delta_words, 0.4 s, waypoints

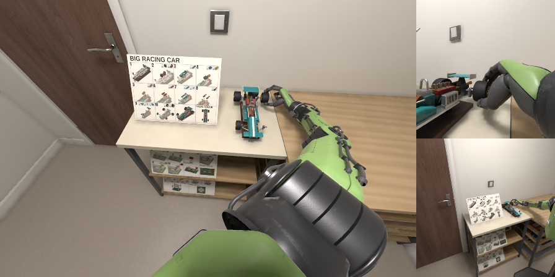R 308 507 669, -67 53 51, 7 -65 76, 46, tips 14 16 124, 23 77 125, 6 77 125, -10 43 56. Base. Head -38 52. Camera 573, 0 79 61, 100 0 0

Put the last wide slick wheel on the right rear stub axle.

R left 2 down 2 near 1 tipleft 1 close 15t504544484i498477495m499478493r500499501 B500500500
